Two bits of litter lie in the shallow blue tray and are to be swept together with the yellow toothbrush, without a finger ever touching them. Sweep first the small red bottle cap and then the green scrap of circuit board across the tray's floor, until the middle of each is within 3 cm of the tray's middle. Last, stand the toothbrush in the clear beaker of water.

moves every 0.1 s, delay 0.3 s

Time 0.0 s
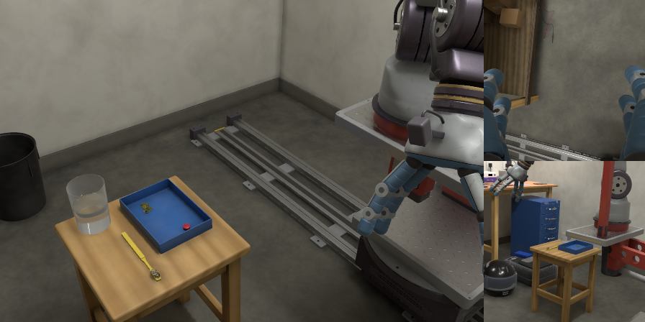C535 R561600348484586452431526568126t518426647i518574647m482574647r482426647e587477441

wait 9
R498501500
R489505500500502500500t500504500i500496500m500496500r500504500
R478509499500503500500t500507500i500493500m500493500r500507500
R464514499500505501500t500510500i500490500m500490500r500510500
R454518501501506501500t500510500i500490500m500490500r500510500
R449521504501507501500t500509500i500490500m500490500r500511500
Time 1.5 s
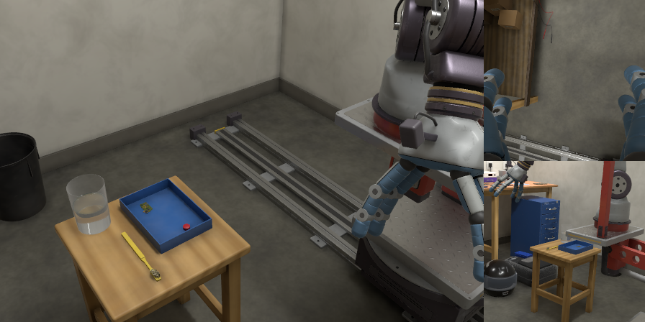C535 R558602348484586452433525569126t518428647i518571647m482571647r482429647e586477440

R448521507500507501500t500507500i500489500m500489500r500511500
R448521510500507501500t500505500i500489500m500489500r500511500
R448521513501507501500t500505500i500490500m500490500r500510500
R448521516501507501500t500506500i500496500m500496500r500504500
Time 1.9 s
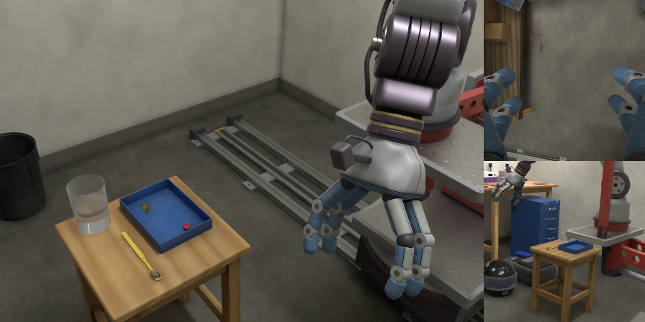C535 R539610349478587455439524575102t518441647i518559647m482559647r482441647e578481431

R449522518501507501500t500507500i500496500m500496500r500504500
R451522521501507501500t500499500i500495500m500495500r500505500
R452522523501507502500t500512500i500475497m500475497r500525497
R453522525501507502500t500499500i500499500m500499500r500500499
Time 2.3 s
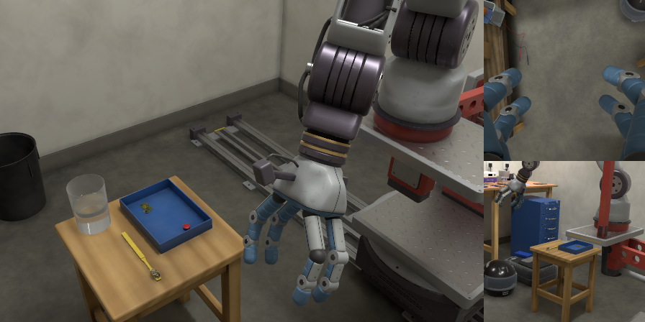C535 R518619354473587458446522581086t518448647i518549647m482549647r482451647e566486425

R455523528501508502500t500503500r500495500
R457523530501508502500
R459523531501507501500t500501499
R461524533501507501500
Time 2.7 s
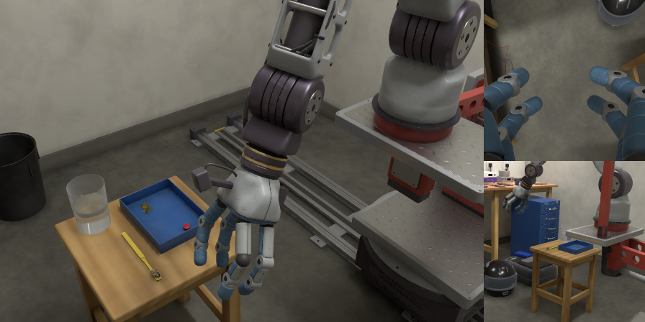C535 R498629363467587462455520587068t518453647i518537647m482537647r482463646e553493422

R462524535501507502500
R465524537502507502500
R467524538502507501500
R469525539502507501500
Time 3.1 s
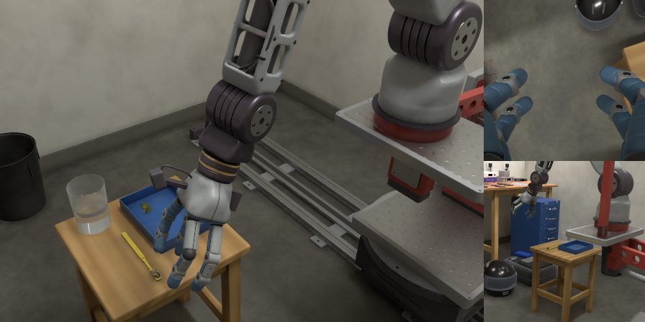C535 R481639376462587467464519591077t518453646i518546647m482546647r482453647e539500423

R470525541502507501500
R472524542502507502500
R475525543502507502500
R478525544502506501500
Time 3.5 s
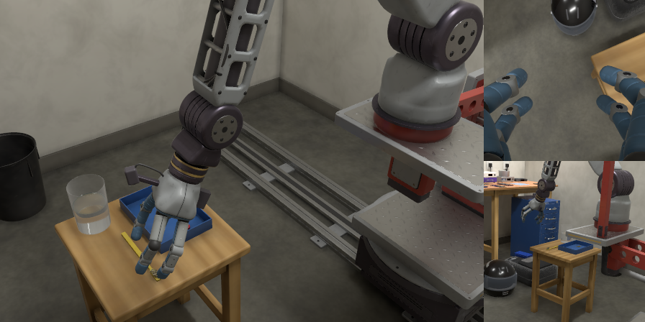C535 R466650393458587474473516595077t518453646i518546647m482546647r482453647e526508427

R479525546502507501500
R481525546502507501500
R484526547502507501500
R486524546502506501500
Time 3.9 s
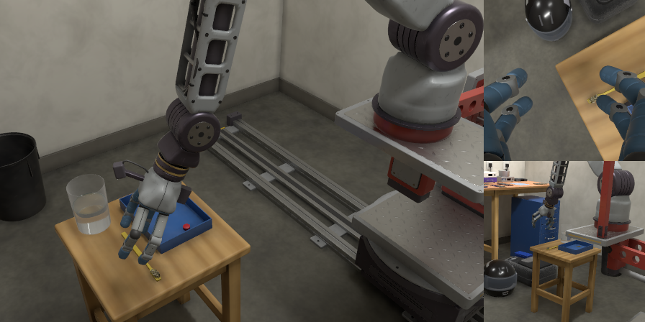C535 R457659409455587479481513597077t518453646i518546647m482546647r482453647e515516434

R489523543503506501500
R493518534502505501500
R496512524501504500500
R498506513501502500500
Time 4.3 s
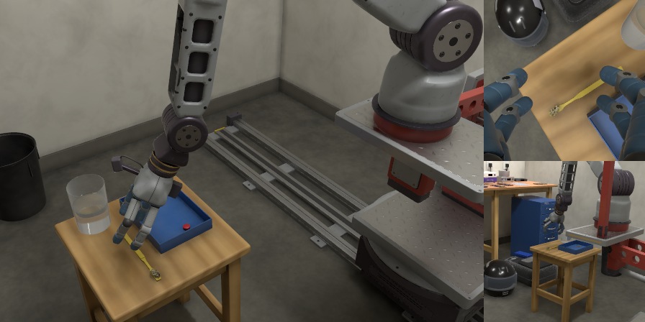C535 R448671431452587487491510599077t518453646i518546647m482546647r482453647e505525444

hold
hold
hold
R494509498502499494500
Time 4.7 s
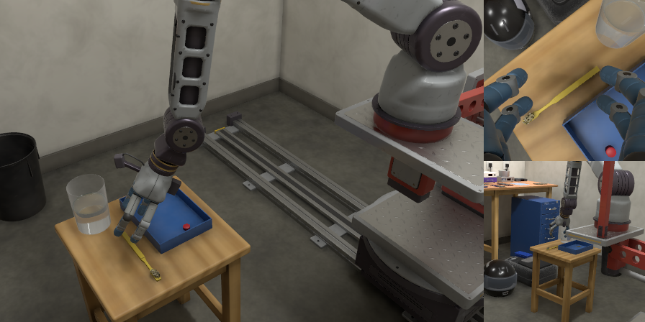C535 R447675440451587491495508600077t518453646i518546647m482546647r482453647e501530450

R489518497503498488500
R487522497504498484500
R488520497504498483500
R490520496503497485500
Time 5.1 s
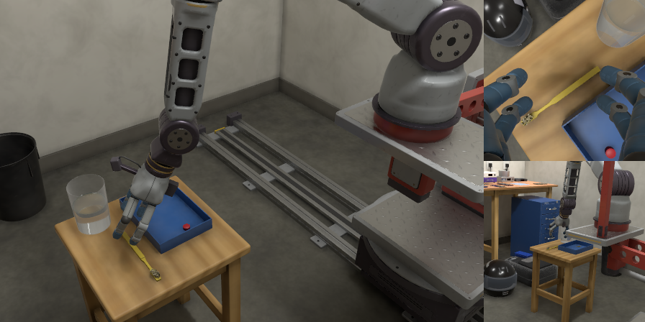C535 R445678439456589492495507600077t518453646i518546647m482546647r482453647e501531450

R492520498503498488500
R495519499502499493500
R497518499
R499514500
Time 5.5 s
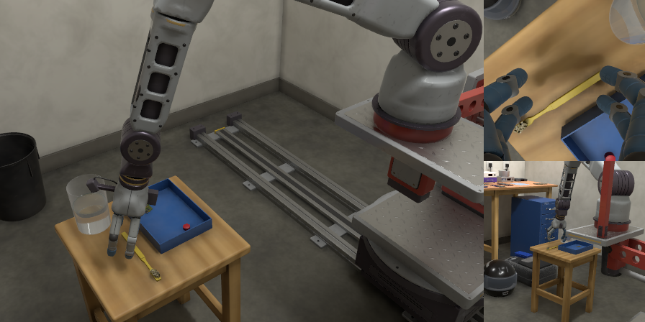C535 R441687438477597495492503600077t518453646i518546647m482546647r482453647e497540449

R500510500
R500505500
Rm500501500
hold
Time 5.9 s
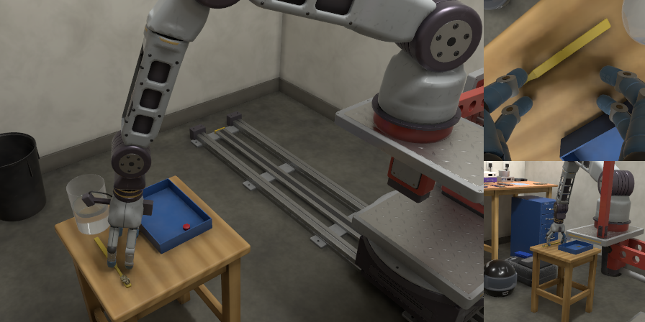C535 R440694437481598497492502600077t518453646i518546647m482546647r482453647e494548448

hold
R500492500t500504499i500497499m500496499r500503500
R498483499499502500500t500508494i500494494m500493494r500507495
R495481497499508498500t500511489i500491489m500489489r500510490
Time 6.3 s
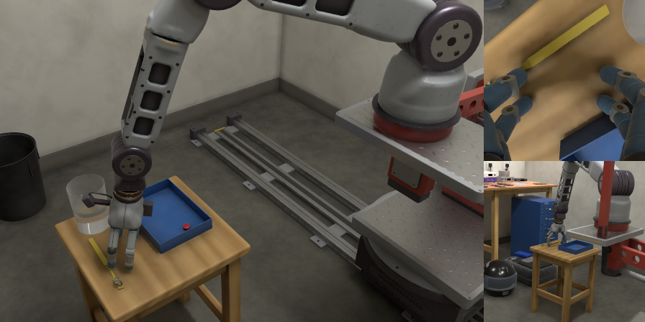C535 R440694437481598497492501600077t518453646i518546647m482546646r482453647e494549448

R492487496499514496500t500511486i500490486m500489486r500511486
R490492495498517496500t500510490i500490489m500490490r500510488
R490496495498518496500t500507494i500490493m500491494r500510492
R491499495498518495500t500504498i500496497m500497498r500504497
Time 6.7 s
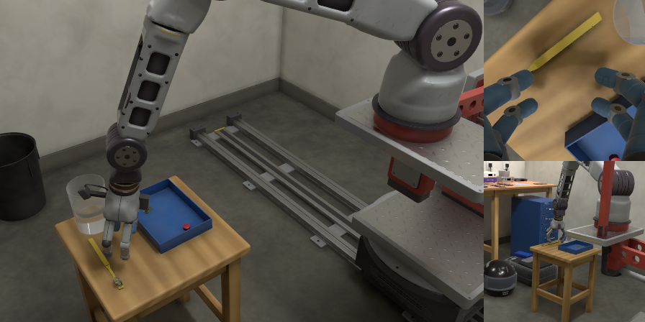C535 R439688437483599498500502600059t518463638i518538640m482537639r482462640e495545448

R491500495499517495500t500503499i500497499m500497499r500503499
R491499494499517496500t500501503i500496499m500496499r500504499
R492499494499518496500t500503503i500484494m500484494r500516494
R492498495499518496500t500495501i500498500m500499500r500501500
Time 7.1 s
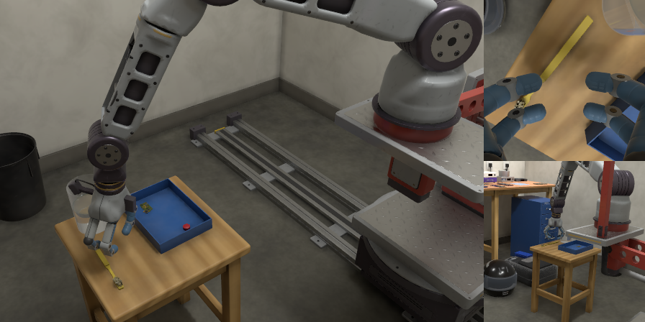C535 R435687435489599499526504596041t518471630i518528630m482528631r482472631e495547447

R492498494499517496500t500500498
R493497494500517496500t500501498i500507503r500493503
R494498495500515496500
R496498497500509498500
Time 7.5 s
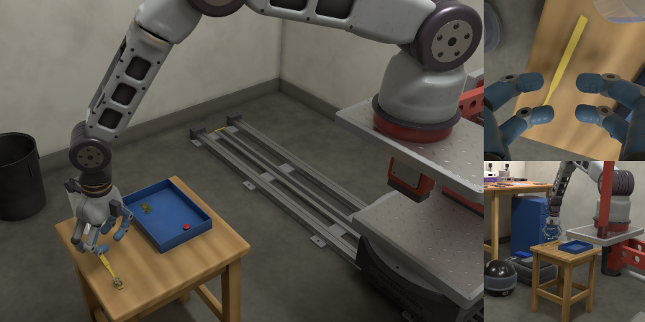C535 R432686432495600500550503586033t518471633i518520628m482520629r482480628e494551446

hold
R500500500500501500500
hold
hold
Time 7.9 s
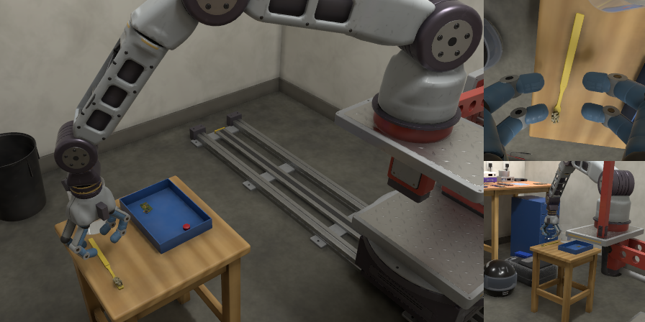C535 R430685430500600500565500576036t518474631i518525630m482526630r482474630e493554445

R500511500t500503499i500499500m500498500r500502500
R501521500t500502499m500499500r500501500
R501525500t500507498i500491497m500491497r500509497
R500521500t500501500i500499500m500499500r500501500
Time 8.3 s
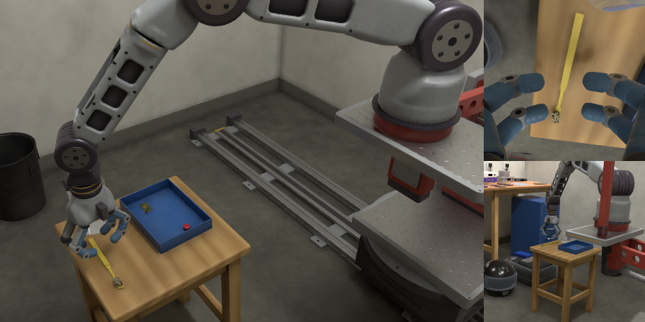C535 R430686430500600500565500576036t518474631i518526630m482526630r482474630e493554445

R500520501i500498500m500498500r500502500
R500516500t500507497i500488495m500488495r500512495
R500512500t500499501i500500501m500500501r500500501
R500509500t500502499i500497499m500496499r500504499
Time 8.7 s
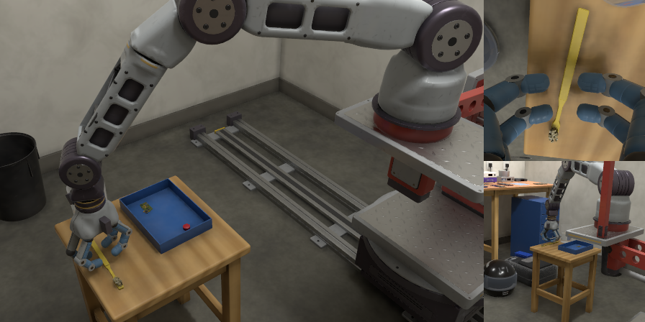C535 R430695430500600500565500576027t518478630i518521629m482521629r482479629e491562444

R500506500t500497502i500507504m500506503r500494503
Ri500508506r500496502
Ri500510508
R501504500499499499500i500511509m500502501
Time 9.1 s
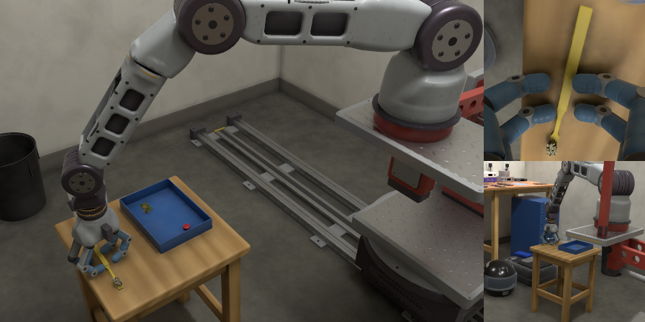C535 R430699430500600500565500576019t518480629i518515625m482518629r482483629e491566444

Ri500512509
R501505501i500513510
Rt500502500i500511509m500499500r500501500
Rt500506500i500502506m500496500r500504500
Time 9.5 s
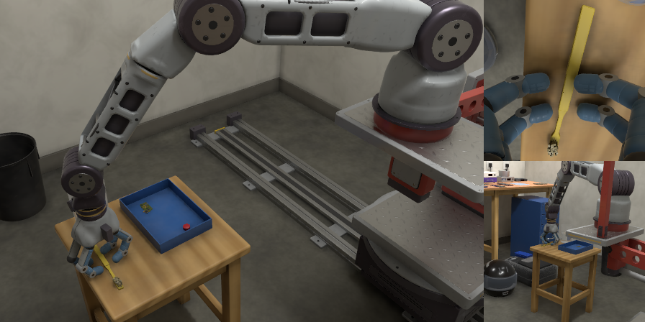C535 R430699430499600500565500576022t518479630i518517626m482521630r482479631e491566444

Ri500499504m500495500r500505500
Ri500499504m500495500r500505500
Rt500503500i500499504m500495500r500505500
Ri500500505m500495500r500505500
